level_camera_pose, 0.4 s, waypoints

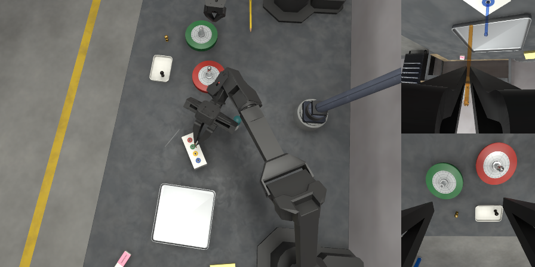R 27 613 493, -6 100 4, -10 3 -99, 66. L -22 736 152, -43 56 -71, 86 3 -50, 3. Camera 884, -2 97 23, 100 2 0
R507653373494600504490503401066 L494684288457556429586503450003

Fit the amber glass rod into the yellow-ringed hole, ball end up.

R507653373493600504490503401066 L495683288454551427586505449000
